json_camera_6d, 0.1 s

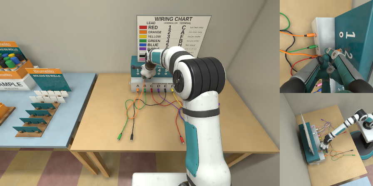R 42 -109 926, -11 35 93, 85 -45 27, 11, tips 0 24 106, 10 -10 150, 3 4 145, 5 -10 126, 23 9 80. Base. Head 0 45. Camera 1557, 0 -71 -71
{"arm": {"position": [0.042, -0.109, 0.926], "rotation": [-0.517, -0.819, 0.248, 0.849, -0.454, 0.270], "gripper": 0.011, "thumb": [0.000, 0.024, 0.106], "index": [0.010, -0.010, 0.150], "middle": [0.003, 0.004, 0.145], "ring": [0.005, -0.010, 0.126], "little": [0.023, 0.009, 0.080]}, "base": [0.000, 0.000, 0.000], "head": [0.001, 0.785]}

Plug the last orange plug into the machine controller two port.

{"arm": {"position": [0.042, -0.107, 0.924], "rotation": [-0.516, -0.820, 0.248, 0.849, -0.454, 0.270], "gripper": 0.021, "thumb": [0.000, 0.028, 0.100], "index": [0.005, -0.002, 0.147], "middle": [0.007, -0.002, 0.143], "ring": [0.012, -0.017, 0.114], "little": [0.020, 0.007, 0.092]}, "base": [0.000, 0.000, 0.000], "head": [0.001, 0.785]}
